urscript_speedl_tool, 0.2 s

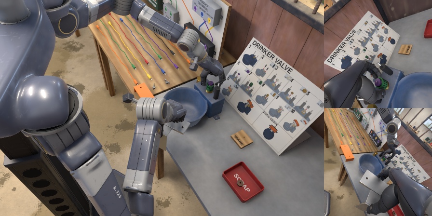R 16 745 536, 0 100 0, 51 0 86, 83, tips 15 -2 125, 24 96 126, 6 96 126, -10 43 56, -22 42 51. L 205 830 806, 0 100 0, -99 0 11, 39, tips 14 -19 124, 24 -73 125, 6 -74 126, -10 -42 57, -22 -42 52. Base. Camera 978, 0 78 63, 100 1 0

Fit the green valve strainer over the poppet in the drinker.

speedl(in_tool([0.000, 0.000, 0.000, 0.00, 0.00, 0.00]), a=5) # right
rq_move(74) # right
set_thumb([0.000, 0.000, 0.000]) # right
set_index([0.000, 0.000, 0.000]) # right
set_middle([0.000, 0.000, 0.000]) # right
set_ring([0.000, 0.000, 0.000]) # right
set_little([0.000, 0.000, 0.000]) # right
speedl(in_tool([-0.001, -0.001, -0.103, 0.00, 0.00, 0.00]), a=5) # left
rq_move(112) # left
set_thumb([0.000, 0.009, 0.000]) # left
set_index([0.000, -0.012, 0.000]) # left
set_middle([0.000, -0.010, 0.000]) # left
set_ring([0.000, 0.005, 0.022]) # left
set_little([0.002, 0.003, 0.011]) # left
set_base([0.000, 0.000, 0.00])
